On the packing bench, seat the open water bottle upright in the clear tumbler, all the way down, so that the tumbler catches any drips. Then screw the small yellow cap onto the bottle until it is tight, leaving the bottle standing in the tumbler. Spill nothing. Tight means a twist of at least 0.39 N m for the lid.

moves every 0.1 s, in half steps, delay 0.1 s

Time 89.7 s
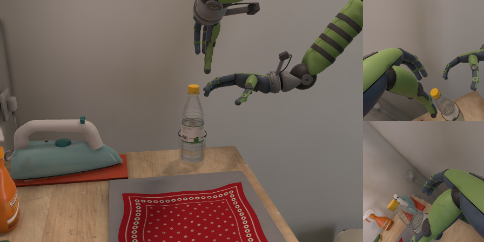C522 R533586519427526437434500576105t515481643i523601644m506601644e654504532 L517553488494594534518534408068t515501645i523417644m506417643e584485378

R508492504 L515480468498480501500
L508490483
hold
L503498498
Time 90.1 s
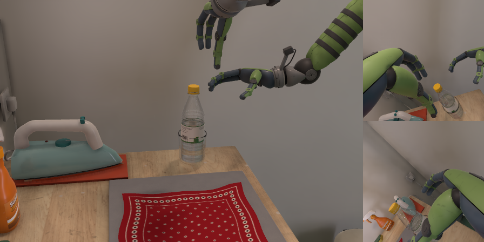C522 R535584521427526436434500575105t515481643i523601644m506601644e657503533 L520549481489594532531534411068t515501645i523417644m506417643e593481372

R502498499
hold
hold
hold
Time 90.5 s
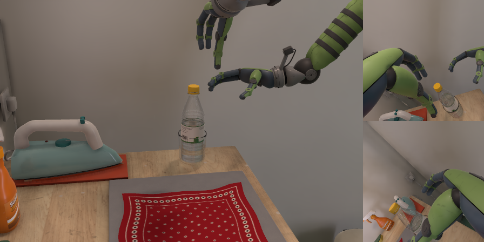C522 R535584521427525436434500575105t515481643i523601644m506601644e657503533 L520549481489594532531534411068t515501645i523417644m506417643e593481371

hold
hold
hold
hold
